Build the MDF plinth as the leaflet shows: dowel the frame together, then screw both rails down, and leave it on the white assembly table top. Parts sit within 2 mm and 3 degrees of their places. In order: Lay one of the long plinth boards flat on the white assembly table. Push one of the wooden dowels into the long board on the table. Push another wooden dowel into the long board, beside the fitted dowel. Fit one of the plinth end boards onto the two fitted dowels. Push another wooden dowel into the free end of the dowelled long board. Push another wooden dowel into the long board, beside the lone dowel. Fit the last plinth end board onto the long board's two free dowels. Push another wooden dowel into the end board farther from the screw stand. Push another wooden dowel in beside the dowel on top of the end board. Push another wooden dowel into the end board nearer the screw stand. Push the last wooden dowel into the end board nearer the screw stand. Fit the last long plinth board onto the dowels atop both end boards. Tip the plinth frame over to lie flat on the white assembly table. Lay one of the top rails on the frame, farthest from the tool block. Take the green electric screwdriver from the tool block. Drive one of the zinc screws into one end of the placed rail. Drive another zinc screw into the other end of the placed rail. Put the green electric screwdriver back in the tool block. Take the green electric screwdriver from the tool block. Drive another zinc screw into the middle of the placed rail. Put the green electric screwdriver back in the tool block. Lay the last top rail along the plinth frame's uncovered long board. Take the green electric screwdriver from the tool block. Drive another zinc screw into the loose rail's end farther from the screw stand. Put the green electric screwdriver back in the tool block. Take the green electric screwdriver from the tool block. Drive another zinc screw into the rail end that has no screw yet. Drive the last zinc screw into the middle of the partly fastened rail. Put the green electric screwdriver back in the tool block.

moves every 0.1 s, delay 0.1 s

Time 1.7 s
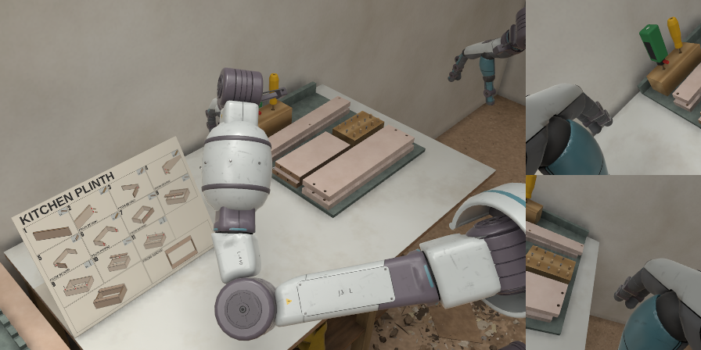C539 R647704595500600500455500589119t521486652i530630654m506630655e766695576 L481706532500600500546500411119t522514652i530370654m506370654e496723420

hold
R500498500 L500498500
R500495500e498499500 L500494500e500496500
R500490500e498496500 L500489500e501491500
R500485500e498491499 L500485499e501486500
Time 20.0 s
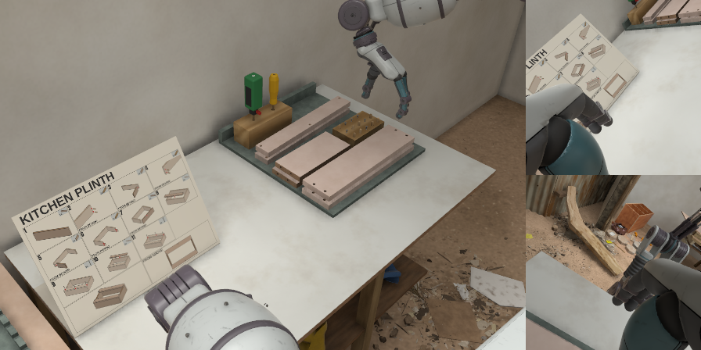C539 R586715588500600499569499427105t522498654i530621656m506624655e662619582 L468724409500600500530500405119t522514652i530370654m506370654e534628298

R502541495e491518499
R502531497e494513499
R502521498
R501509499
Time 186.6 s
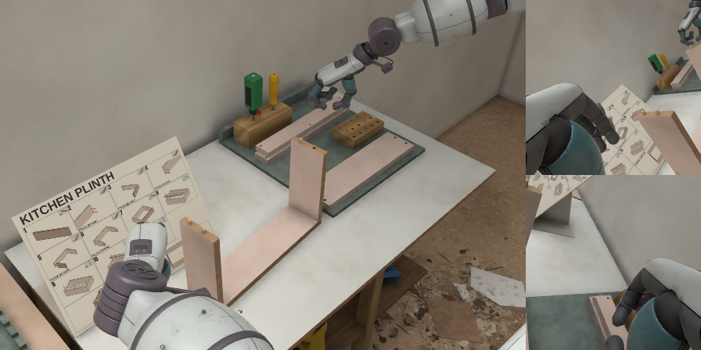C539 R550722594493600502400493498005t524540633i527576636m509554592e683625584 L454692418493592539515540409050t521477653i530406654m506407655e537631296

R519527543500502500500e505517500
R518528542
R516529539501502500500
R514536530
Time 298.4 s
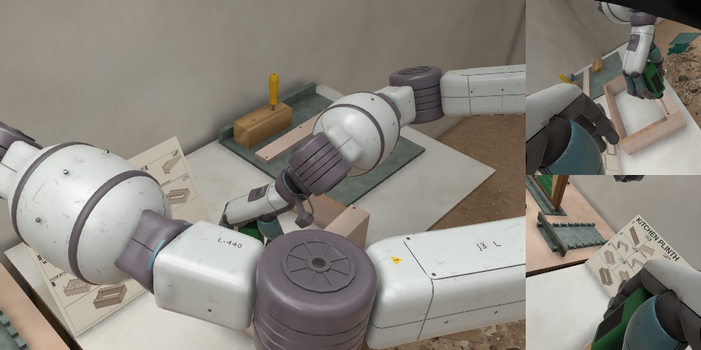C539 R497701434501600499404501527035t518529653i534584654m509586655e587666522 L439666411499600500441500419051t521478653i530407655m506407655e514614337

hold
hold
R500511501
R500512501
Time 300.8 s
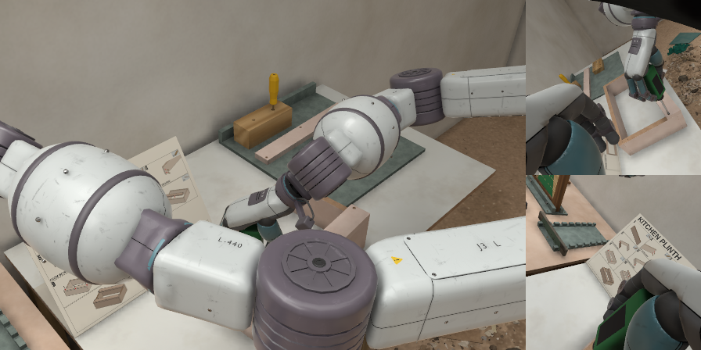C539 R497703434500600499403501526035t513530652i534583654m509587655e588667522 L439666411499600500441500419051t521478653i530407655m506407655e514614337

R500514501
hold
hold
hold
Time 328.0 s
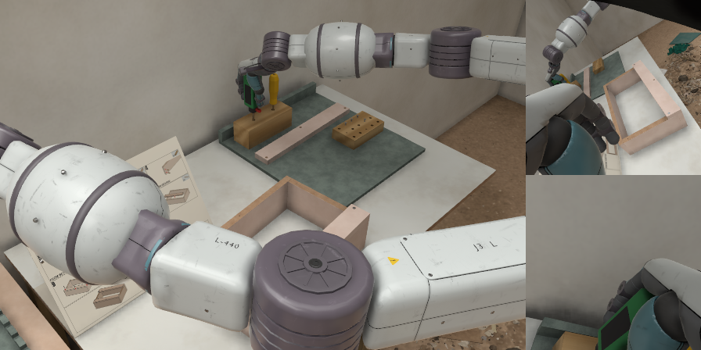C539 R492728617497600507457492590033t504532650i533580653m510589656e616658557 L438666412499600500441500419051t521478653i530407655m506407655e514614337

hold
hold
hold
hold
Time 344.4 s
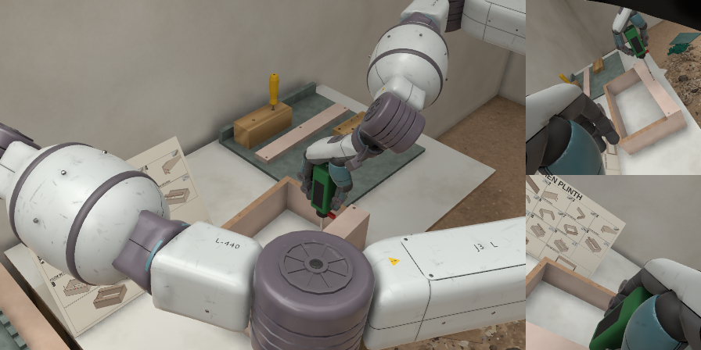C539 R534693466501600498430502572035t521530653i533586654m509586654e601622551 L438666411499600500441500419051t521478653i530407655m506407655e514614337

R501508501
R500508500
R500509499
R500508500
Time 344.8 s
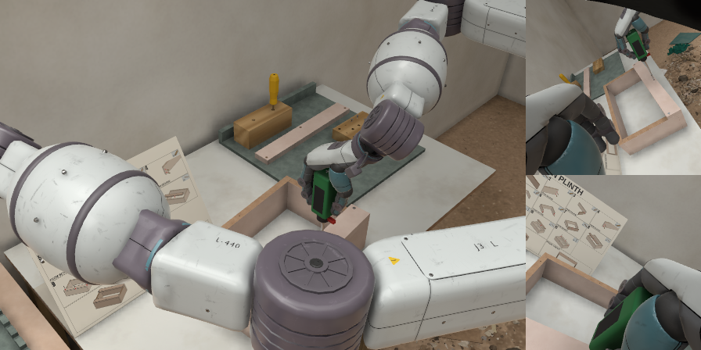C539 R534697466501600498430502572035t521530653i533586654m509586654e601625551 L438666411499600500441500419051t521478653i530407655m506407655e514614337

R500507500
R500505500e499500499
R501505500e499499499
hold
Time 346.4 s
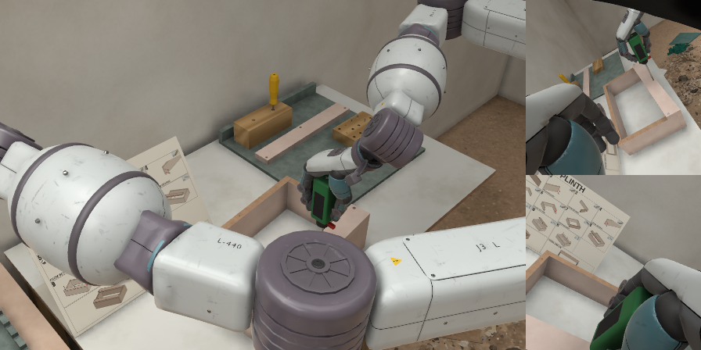C539 R534700466500600498430502571035t520530653i534585654m509586654e601627551 L439666411499600500441500419051t521478653i530407655m506407655e514614337

hold
hold
R500510501
R500510501
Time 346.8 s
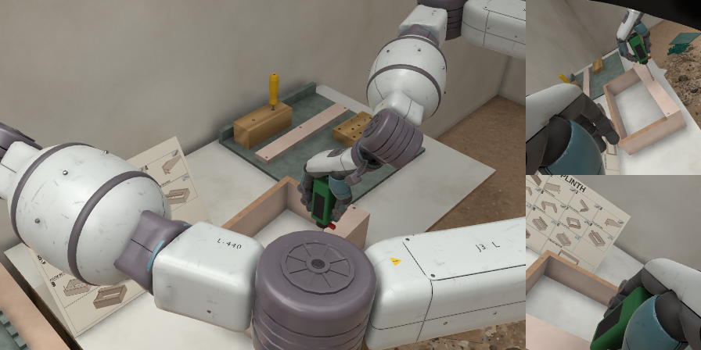C539 R534701466500600498430502571035t519530653i534585654m509586654e601627551 L439666411499600500441500419051t521478653i530407655m506407655e514614337

R500510500
R500510500
R500511501
hold
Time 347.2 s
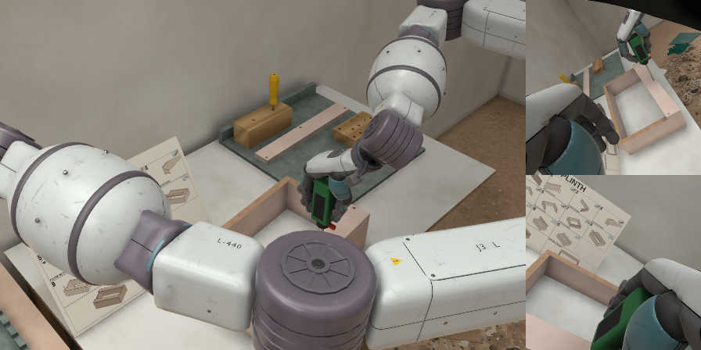C539 R534701466500600498430502571035t518530653i534585654m509586654e601627551 L439666411499600500441500419051t521478653i530407655m506407655e514614337

hold
hold
R500511500
hold
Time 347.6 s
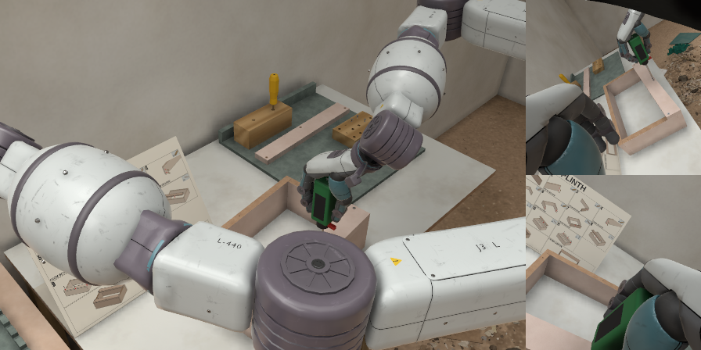C539 R534701466500600498430502571035t517530652i534584654m510587654e601628551 L439666411499600500441500419051t521478653i530407655m506407655e514614337

hold
R501511501
hold
R501511501
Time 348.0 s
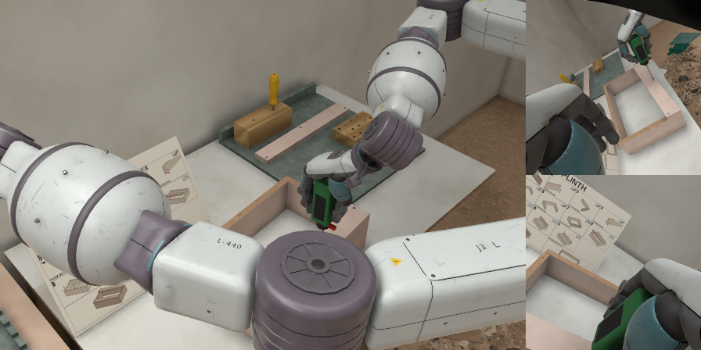C539 R534702466500600498430501571035t516530652i534584654m510587654e601628551 L439666411499600500441500419051t521478653i530407655m506407655e514614337

R500511500
R500511500
hold
R501511501
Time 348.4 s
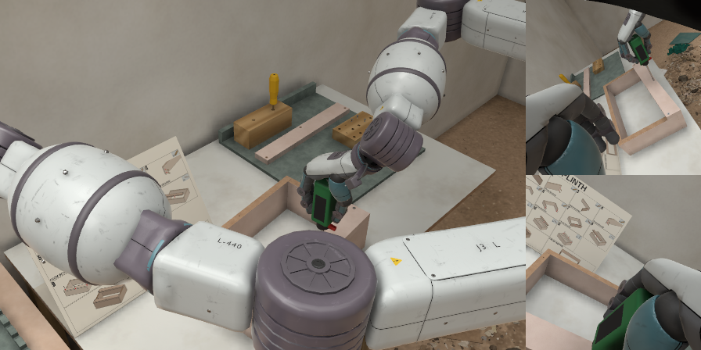C539 R534702466500600498430501571035t516530652i534584654m510587654e601628551 L439666411499600500441500419051t521478653i530407655m506407655e514614337

R501511501
R500512501
hold
hold
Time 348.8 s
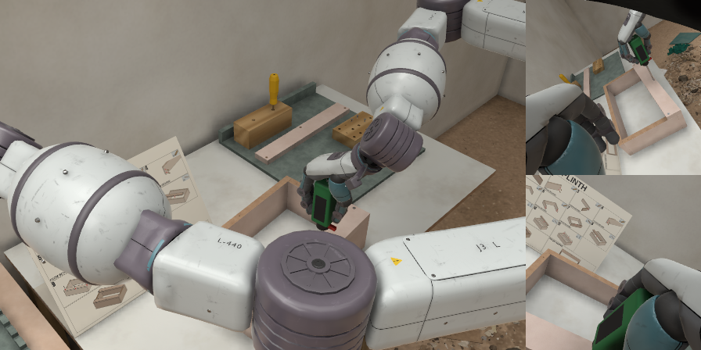C539 R534702466500600498430501571035t515530652i534584654m510587654e601629551 L439666411499600500441500419051t521478653i530407655m506407655e514614337

hold
R501511501
R501511501
R501512501
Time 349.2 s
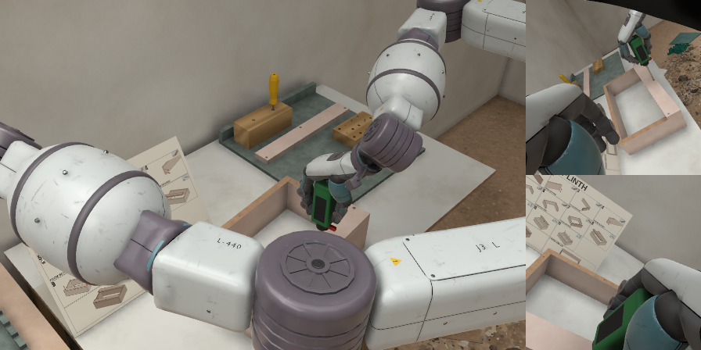C539 R534703466500600498429501571035t515530652i534584654m510587654e601629551 L439666411499600500441500419051t521478653i530407655m506407655e514614337

hold
hold
hold
R500511500
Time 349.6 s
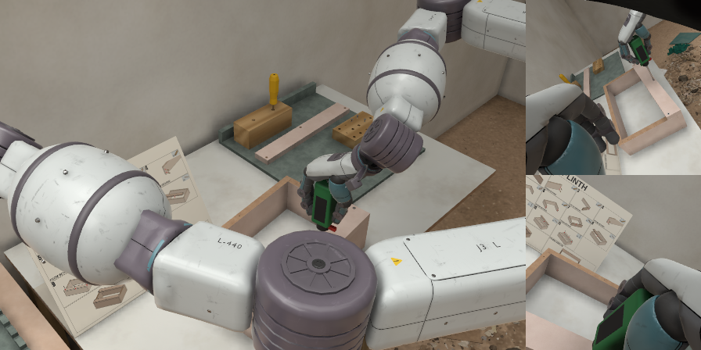C539 R534703466500600498429501571035t515530652i534584654m510587654e601629551 L439666411499600500441500419051t521478653i530407655m506407655e514614337

R500512500
hold
hold
R501512501
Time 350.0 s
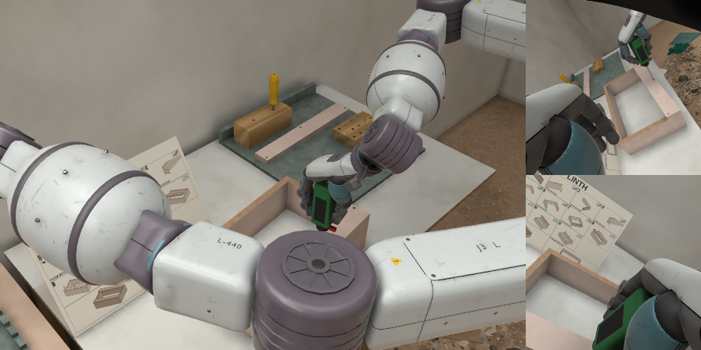C539 R534703466500600498429501571035t514531652i534583654m510588654e601629551 L439666411499600500441500419051t521478653i530407655m506407655e514614337

hold
hold
hold
R501512501
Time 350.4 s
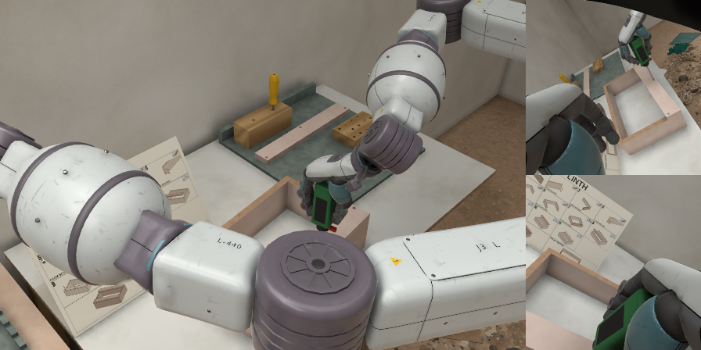C539 R534704466500600498429501571035t513531652i534583654m510588654e601629551 L439666411499600500441500419051t521478653i530407655m506407655e514614337

hold
hold
hold
R500512500
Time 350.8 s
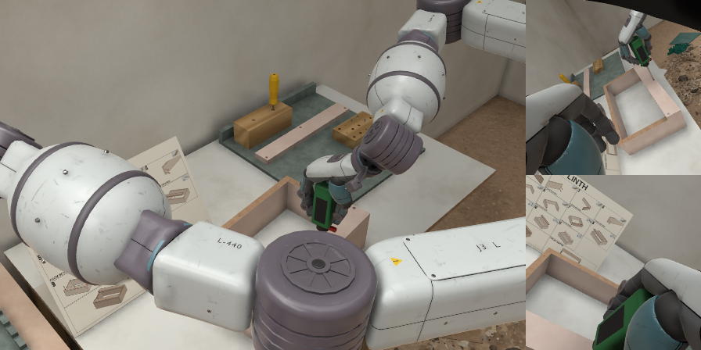C539 R534704466499600498429501571035t513531652i534583654m510588654e601629551 L439666411499600500441500419051t521478653i530407655m506407655e514614337

hold
R501512501
hold
R501512501
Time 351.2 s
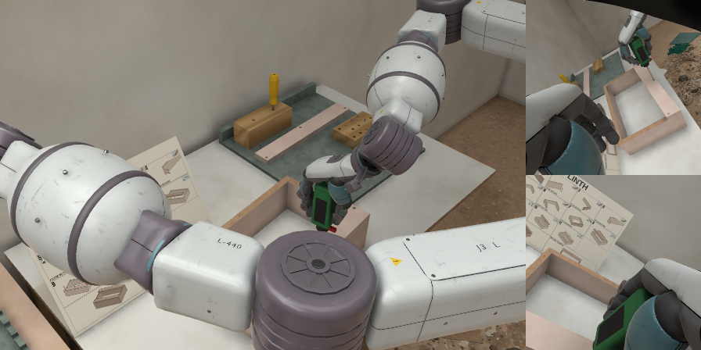C539 R534704466499600498429501571035t513531652i534583654m510588654e601630551 L439666411499600500441500419051t521478653i530407655m506407655e514614337

hold
R501512501
hold
R501512501
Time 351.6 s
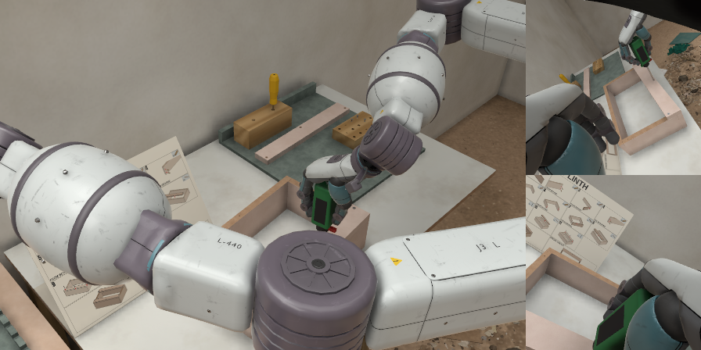C539 R534704466499600498429501571035t513531652i534583654m510588654e601630551 L439666411499600500441500419051t521478653i530407655m506407655e514614337

hold
R501513501
hold
hold
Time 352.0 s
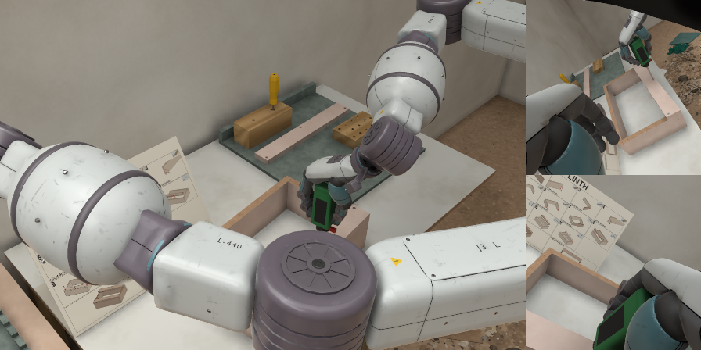C539 R534704466499600498429501571035t513531652i534583654m510588654e601630551 L439666411499600501441500419051t521478653i530407655m506407655e514614337

R501512501
hold
hold
R501512500
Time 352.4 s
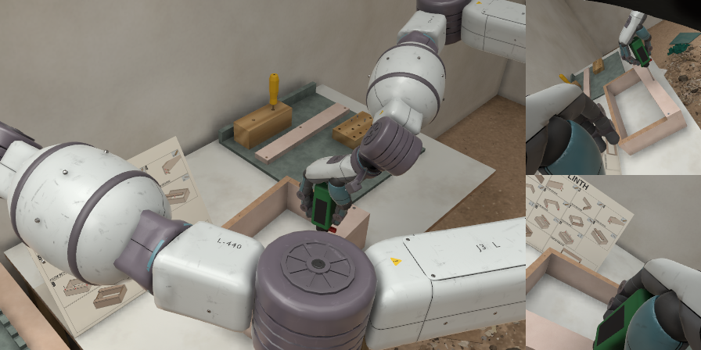C539 R534705466499600498429501571035t512531652i534583654m510588654e601630551 L439666411499600500441500419051t521478653i530407655m506407655e514614337

hold
hold
R501512501
R501509501
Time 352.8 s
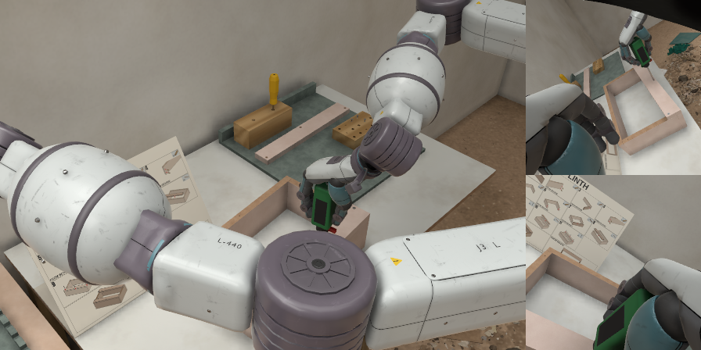C539 R534705466499600498429501571034t512531652i534583654m510588654e601630551 L439666411499600500441500419051t521478653i530407655m506407655e514614337

R501502500
R500492500500502499500
R499481500t511540486m498477492
R498474508500503500500e503483503
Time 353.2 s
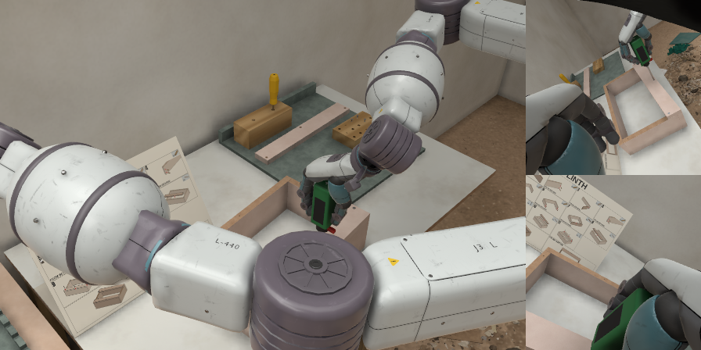C539 R534702466500600498430501571035t518530653i534584654m509586654e601630551 L438666412499600500441500419051t521478653i530407655m506407655e513614337

R496477525501505500500t505541485i498479494m499480493e513482512
R493486541501505500500e522488519
R491494550500504500500t504541485e528493524
R491501552500503500500e530497524
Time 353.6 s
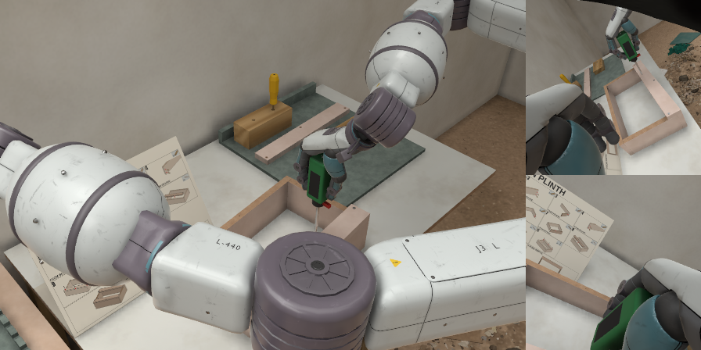C539 R532694478499600499434500575035t518530653i534584655m510587654e606623556 L438665411499600501441500419051t521478653i530407655m506407655e514614337

R490504552e531499523
R490503551501501500500e530499520
R491505550501502500500t504541485i497480493e528501518
R490505551e527501516
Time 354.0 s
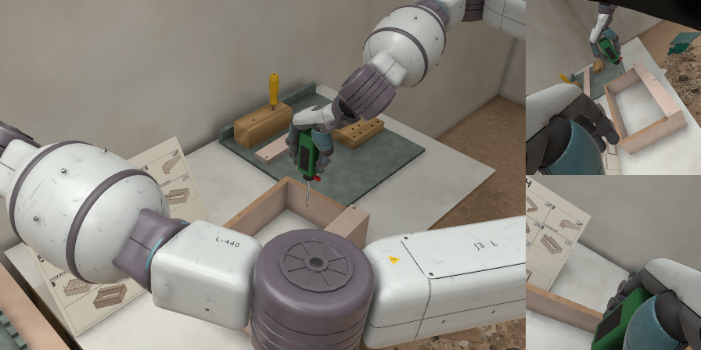C539 R528695501500600500436500577035t516530652i534584655m510587655e619622565 L438666412499600500441500419051t521478653i530407655m506407655e514614337

R490505551500501501500e525500515
R489504551500502501500e522500513
R486502550500503501500e518501510
R483497549e515499507
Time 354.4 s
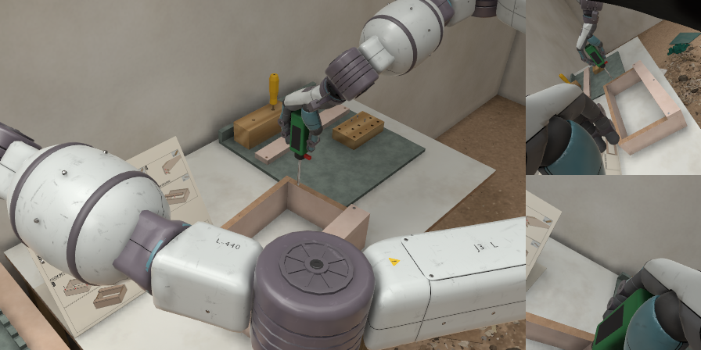C539 R523697524499600500439500579035t514530652i534583654m510587655e630623572 L438666412499600500441500419051t521478653i530407655m506407655e514614337

R483496548500502501500e511498504
R482497548500503501500e507499503
R481498548501503500500e504500502
R482499549501502500500e502501501
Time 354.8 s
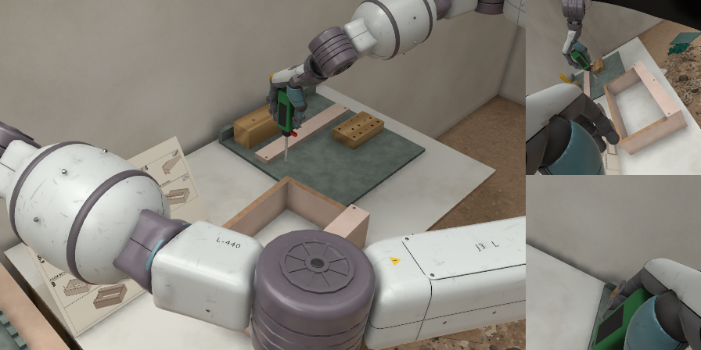C539 R516696545499600500442500581035t514530652i534583654m510587655e635622574 L438666411499600501441500419051t521478653i530407655m506407655e514614337

R482498549t505540486i497481494m498478492e502500501
R482499548500501501500e500501500
R483501548500502501500e497503499
R483500548e495503498
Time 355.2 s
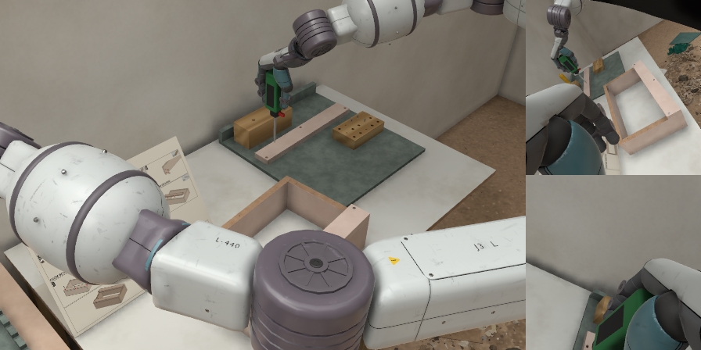C539 R509696567499600500443500582035t513530652i534583654m510588655e636622574 L438666411499600500441500419051t521478653i530407655m506407655e514614337

R483501548501501500500e492503496
R482502548501501500500e489504494
R483503548501502501500e487505493
R483504548501502501500e484506492
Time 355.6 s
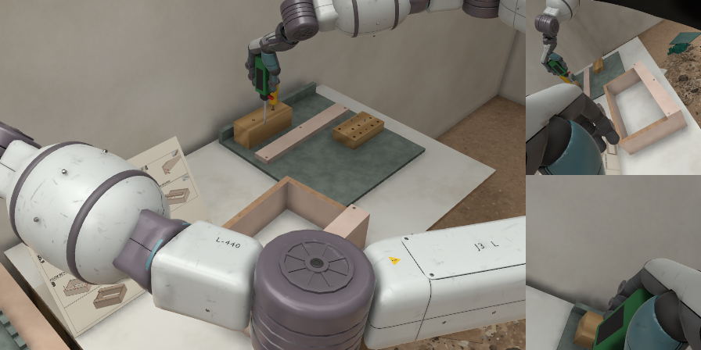C539 R501697589500600500445500584035t513530652i534583654m510588655e632624572 L438666411499600500441500419051t521478653i530407655m506407655e514614337

R483505548501502501500e481508490
R484507546501503501500e477510487
R485510542501505501500e475511484
R488514533502505501500e476512484
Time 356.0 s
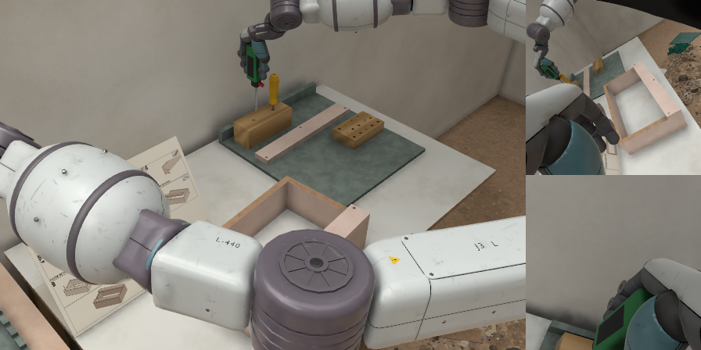C539 R495699610500600500449500586035t513531652i534583654m510588655e624627568 L438666412499600500441500419051t521478653i530407655m506407655e514614337

R493519517e485512490
R497515504
R499507499501500500500
hold
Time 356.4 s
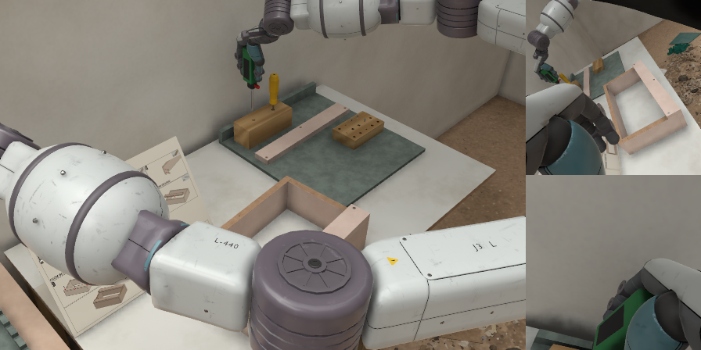C539 R493706617499600501452499588035t513531652i534583654m510588655e617632563 L438666412499600500441500419051t521478653i530407655m506407655e514614337

R500499498
hold
hold
R500503500500498500500
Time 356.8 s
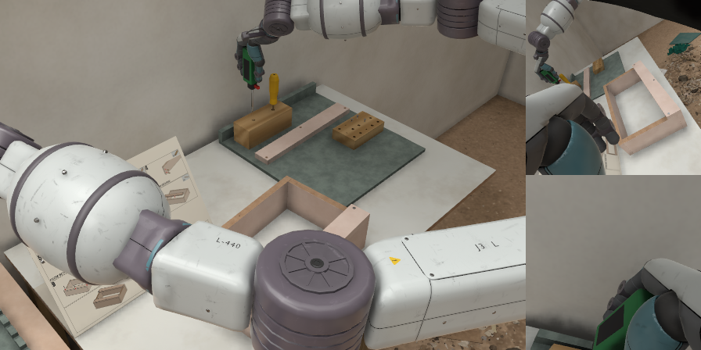C539 R493706617499600501452499587035t513531652i534583654m510588655e616632563 L438666411499600500441500419051t521478653i530407655m506407655e514614337

R501506500500495500500
R503508500500495500500
R503507500500495500500
R502507501499494500500
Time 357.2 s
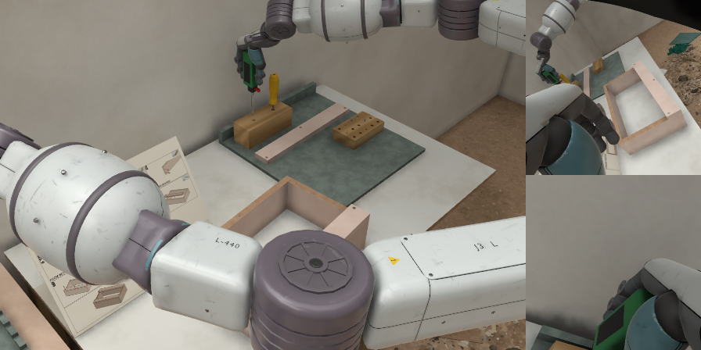C539 R493709617499600501446498584035t513531652i534583654m510588655e618634564 L438666411499600500441500419051t521478653i530407655m506407655e514614337

R501507501499495500500
R501508500500497500500
R500510499
R500513499
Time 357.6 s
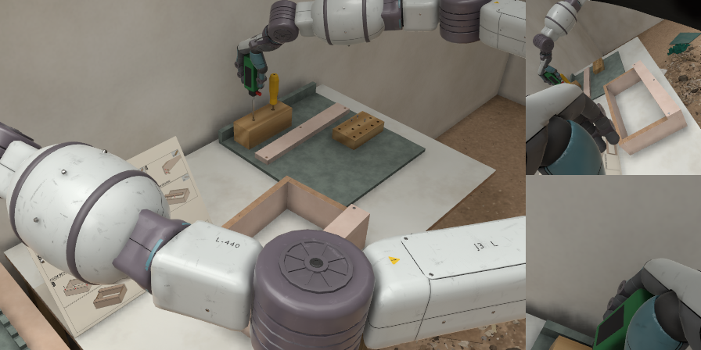C539 R493713617499600501441499581035t513531652i534583654m510588655e619636564 L438666411499600500441500419051t521478653i530407655m506407655e514614337

R500515499
R501520500
R501525501e494511495
R500525500e493511494
